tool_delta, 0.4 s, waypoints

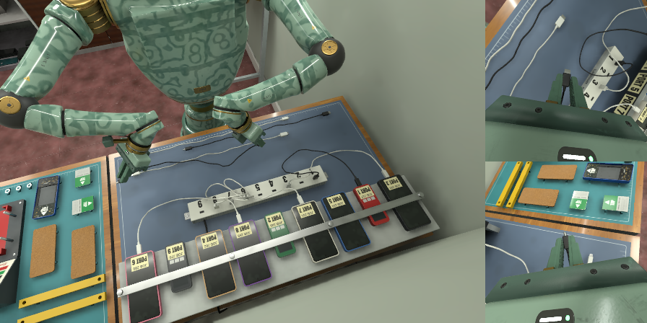R -393 732 337, -54 70 -46, -65 0 76, 11. L 47 713 457, 44 89 7, 63 -26 -73, 15. Base. Camera 832, -1 88 47, 100 1 0

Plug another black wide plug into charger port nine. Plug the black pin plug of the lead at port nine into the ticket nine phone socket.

R520488485525500475489 L432498460500470458485 B500500500
